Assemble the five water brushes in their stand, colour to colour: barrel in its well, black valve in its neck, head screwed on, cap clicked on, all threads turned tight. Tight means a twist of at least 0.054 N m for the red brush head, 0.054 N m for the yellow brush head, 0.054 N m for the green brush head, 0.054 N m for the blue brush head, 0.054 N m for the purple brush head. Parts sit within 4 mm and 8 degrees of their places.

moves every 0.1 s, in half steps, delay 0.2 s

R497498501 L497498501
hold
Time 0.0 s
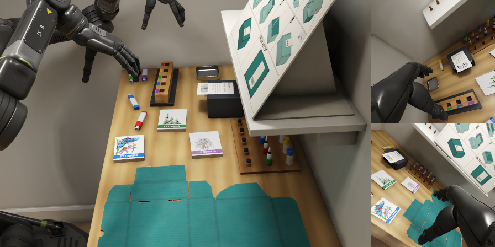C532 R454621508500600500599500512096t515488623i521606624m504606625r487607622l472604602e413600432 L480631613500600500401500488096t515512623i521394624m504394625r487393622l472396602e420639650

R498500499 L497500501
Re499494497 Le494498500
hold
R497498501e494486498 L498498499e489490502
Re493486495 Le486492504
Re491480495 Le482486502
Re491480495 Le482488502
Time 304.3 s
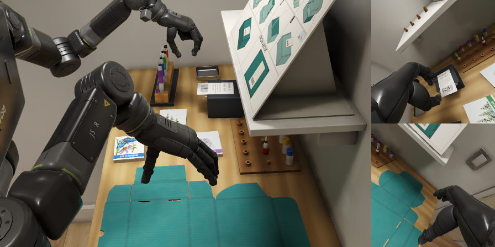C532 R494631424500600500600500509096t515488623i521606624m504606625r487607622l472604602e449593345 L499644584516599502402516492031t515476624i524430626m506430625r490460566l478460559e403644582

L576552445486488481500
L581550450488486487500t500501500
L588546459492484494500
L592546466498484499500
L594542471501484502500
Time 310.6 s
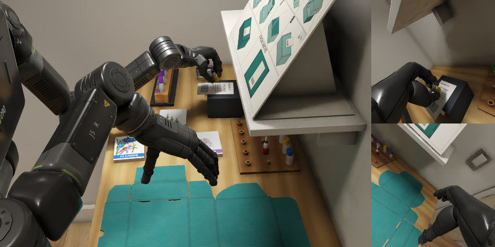C532 R494631424500600500600500509096t515488623i521606624m504606625r487607622l472604602e449593345 L517661582533591525446540426010t515467624i523441626m506442625r490458559l478460553e419665541

L454482581493462498500
L454484581493462498500
L456486579493462498500e515486523
L457490575493464498500
L458492572491464498500
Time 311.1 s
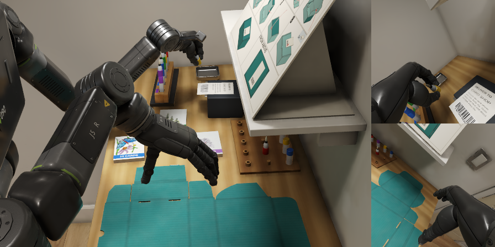C532 R494631424500600500600500509096t515488623i521606624m504606625r487607622l472604602e449593345 L503656605524593529478534408010t515467624i523441626m506442625r490458559l478460553e424662545

L459494568490464501500
L461494561488464501500
L462494556486464502500
L463496554485466504500
L464496550485466504500
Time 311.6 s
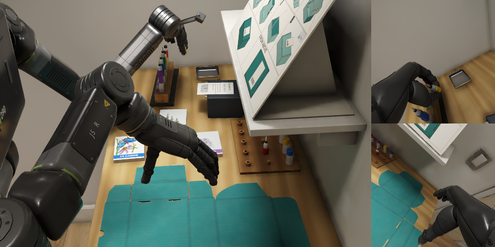C532 R494631424500600500600500509096t515488623i521606624m504606625r487607622l472604602e449593345 L493655621516595526506525404010t515467624i523441626m506442625r490458559l478460553e428657549

L464496548483466505500
L464498543481468505500
L466500541481470505500
L467502536481470505500
L468506534481470505500
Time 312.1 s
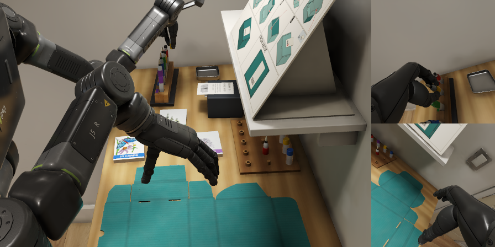C532 R494631424500600500600500509096t515488623i521606624m504606625r487607622l472604602e449593345 L484655633506599514534511407010t515467624i523441626m506442625r490458559l478460553e436648556

L472514527483476505500
L480514518488484503500
hold
hold
hold
